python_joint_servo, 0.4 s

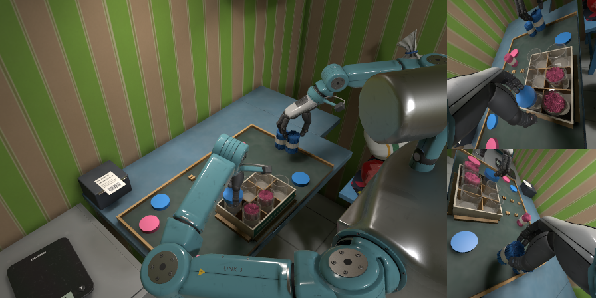R joints 112 69 -104 115 93 -49 0, 490 -252 134, 0 0 -100, 70 71 0, 39, tips 15 19 124, 22 73 126, 4 73 125. L joints 81 35 -66 116 68 -84 31, 461 77 130, -11 11 -99, -70 70 16, 65, tips 15 -7 124, 21 -87 125, 4 -87 125. Torso joints 260. Base. Camera 35 558 824, 53 -55 -64, -73 -68 -2
right.servo_j([1.949, 1.209, -1.819, 2.008, 1.615, -0.848, -0.003])
right.gripper.move(0.039)
right.move_thumb(0.015, 0.019, 0.124)
right.move_index(0.022, 0.073, 0.126)
right.move_middle(0.004, 0.073, 0.125)
left.servo_j([1.418, 0.615, -1.157, 2.029, 1.180, -1.460, 0.533])
left.gripper.move(0.065)
left.move_thumb(0.015, -0.007, 0.124)
left.move_index(0.021, -0.087, 0.125)
left.move_middle(0.004, -0.087, 0.125)
torso.move(0.260)
base.move(0.000, 0.000, 0.000)

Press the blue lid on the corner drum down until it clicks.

right.servo_j([2.054, 1.083, -1.818, 2.051, 1.592, -0.898, 0.200])
right.gripper.move(0.024)
right.move_thumb(0.015, 0.030, 0.122)
right.move_index(0.021, 0.065, 0.124)
right.move_middle(0.004, 0.070, 0.124)
left.servo_j([1.392, 0.664, -1.191, 2.076, 1.165, -1.432, 0.543])
left.move_thumb(0.015, -0.006, 0.124)
torso.move(0.258)
